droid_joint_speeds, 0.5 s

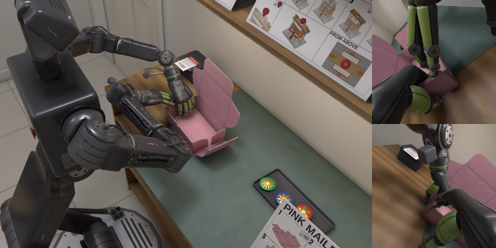R joints 47 -2 -88 108 -3 -106 85, 364 122 881, 23 3 -97, 97 7 23, 96, tips 15 -13 123, 21 104 125, 2 103 127, -12 107 122, -28 104 102. L joints 57 41 -76 84 101 -56 -63, 467 122 817, 1 -5 -100, 1 100 -5, 5, tips 16 -36 124, 21 -56 125, 4 -56 124, -13 -60 121, -28 -63 109. Torso joints 442. Base. Camera -70 -857 1893, 35 60 -72, 86 -51 -1

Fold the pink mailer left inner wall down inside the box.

[0.07, -0.03, 0.08, -0.04, 0.24, -0.02, -0.03, 0.00, 0.000, 0.000, 0.000, 0.000, 0.000, 0.000, 0.002, 0.002, -0.001, 0.000, 0.000, 0.000, 0.000, 0.000, 0.000, 0.00, 0.00, 0.00, 0.00, 0.00, 0.00, 0.00, 1.00, -0.002, 0.000, 0.000, 0.000, 0.000, 0.000, 0.000, 0.000, 0.000, 0.000, 0.000, 0.000, 0.000, 0.000, 0.000, 0.001, 0.000, 0.000, 0.000]
